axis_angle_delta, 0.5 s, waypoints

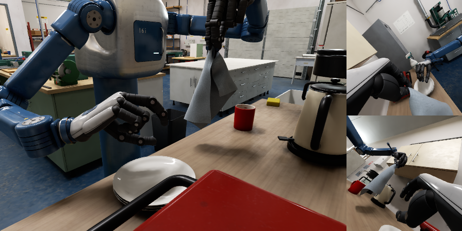R 611 -388 126, 59 66 -47, 32 35 88, 44, tips 21 34 177, 34 100 179, 9 100 178, -14 57 94, -30 56 84. L 647 -173 339, 4 -34 -94, -9 94 -34, 0, tips 21 -61 176, 36 -72 179, 9 -71 177, -15 -61 79, -31 -59 72. Camera 989 -747 344, -62 71 -32, 75 66 0

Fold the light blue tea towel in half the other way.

right position: 0.2 0.0 0.0; rotation: 0.12 0.15 0.98 0.5; gripper: 4.5; thumb: 0.0 0.0 0.0; middle: 0.0 0.0 0.0; ring: 0.0 0.0 0.0; little: 0.0 0.0 0.0
left position: -0.1 0.1 0.1; rotation: -0.20 0.16 -0.97 2.0; thumb: 0.5 -3.1 -1.4; index: -0.7 1.8 -0.8; middle: -0.2 1.4 -0.7; ring: 0.0 0.0 0.0; little: 0.1 0.1 0.1
